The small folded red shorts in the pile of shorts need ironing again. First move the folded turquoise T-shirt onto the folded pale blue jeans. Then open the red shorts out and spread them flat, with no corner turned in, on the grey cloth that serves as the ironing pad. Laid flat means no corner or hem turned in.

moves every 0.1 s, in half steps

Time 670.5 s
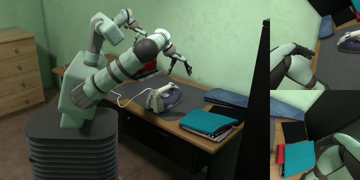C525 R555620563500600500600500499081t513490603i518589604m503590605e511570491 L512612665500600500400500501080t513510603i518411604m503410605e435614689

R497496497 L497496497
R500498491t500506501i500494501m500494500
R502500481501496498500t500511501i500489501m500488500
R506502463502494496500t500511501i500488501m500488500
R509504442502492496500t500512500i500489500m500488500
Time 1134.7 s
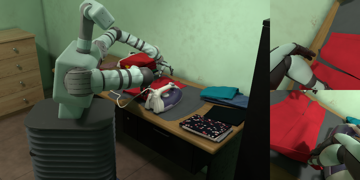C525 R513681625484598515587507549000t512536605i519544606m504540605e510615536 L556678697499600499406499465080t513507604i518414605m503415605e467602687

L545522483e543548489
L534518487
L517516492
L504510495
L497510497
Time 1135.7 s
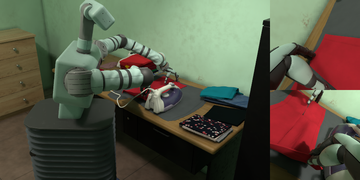C525 R513681625484598515587507549000t512536605i519544606m504540605e510615536 L564688694499600500406499465080t513507604i518414605m503415605e475612684

L499508497
L499506497
hold
hold
L496494498
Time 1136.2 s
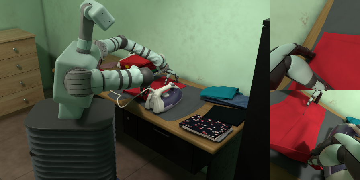C525 R513681625484598515587507549000t512536605i519544606m504540605e510614536 L564690694500600500406500465080t513507604i518414605m503414605e476613684

L496488498m500500501
L497478497
L497470497
L497464497
L495464498
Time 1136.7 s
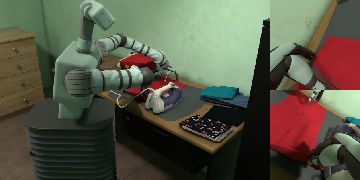C525 R513681625484598515587507549000t512536605i519544606m504540605e510614536 L564684694500600500406500465080t513507604i518414605m503414606e474610685

L479466497498504499500
L463464499496510498500
L449464496495514498500
L443464496494514499500
L440464497494514499500
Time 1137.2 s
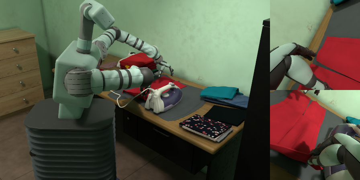C525 R513681625484598515587507549000t512536605i519544606m504540605e510614536 L553675694501600496403500475080t513507604i518414605m503414606e465600687

L443466496494516499500
L452472495496514500500
L464478497496508500500
L481488498498504499500
L493494497
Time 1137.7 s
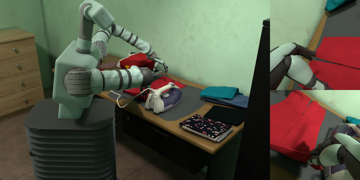C525 R513681625484598515587507549000t512536605i519544606m504540605e510615536 L544670694501600493401500483080t513507604i518414605m503414606e457589687

hold
hold
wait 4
Re498516499
Re497538492
Re494552489
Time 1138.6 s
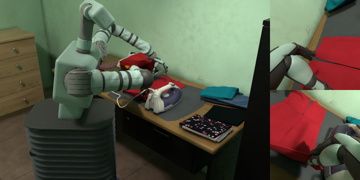C525 R513681625484598515587507549000t512536605i519544606m504540605e510618535 L544670693501600493401500483080t513507604i518414605m503414606e457589687

Re493548492
R497500497498502499500
R497502497497504501500
R495506496497506503500e496494509 L498496499
R494508493497508503500
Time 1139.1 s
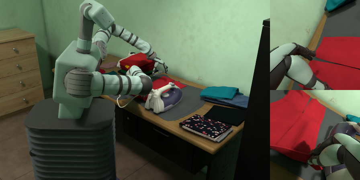C525 R512682625483598513588509546000t512536605i519545606m504540605e509623535 L544670694501600493401500483080t513507604i518414605m503414606e457589687

R496508494495508502500e494488513
R496508494494508504500e493488515
R494508493494508504500
R494508493494508504500
R495504496497506503500
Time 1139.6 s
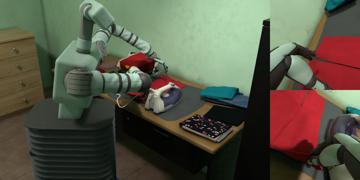C525 R511685624481598509591514539000t512536605i519545606m504540605e508622537 L544670694501600493401500483080t513507604i518414605m503414606e457589687

R497502497497504501500e494512504
hold
hold
hold
Rt505533481i496476487
Rt499505495
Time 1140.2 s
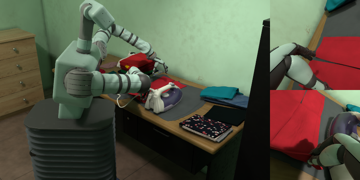C525 R511686623480598508591515537000t512536605i519545606m504540605e507623538 L544670694501600493401500483080t513507604i518414605m503414606e457589687

Rt495480500
Rt494478500
Rt494474498
hold
hold
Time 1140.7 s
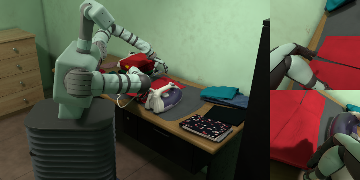C525 R511686623480598508592515537006t505506604i515522594m504528597e507623538 L544670694501600493401500483080t513507604i518414605m503414606e457589687

hold
Rt500498500
hold
hold
hold
R498492499t508514501i502508505m500510504
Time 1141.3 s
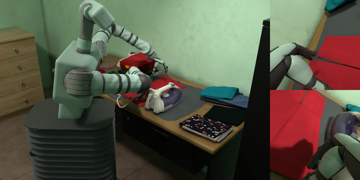C525 R511686623480598508592515537011t504501604i515521593m504528597e507623538 L544670694501600493401500483080t513507604i518414605m503414606e457589687

R499486502501498498500t509509501i503532512m499536509e500488504
R502478505502494495500t507501500i503547511m499541508e502482505
R505470509503492493500t503490500i501549507m499537505
R507464510505492494500t501489500i501535501m500521501
R507458508505488494500m500515500
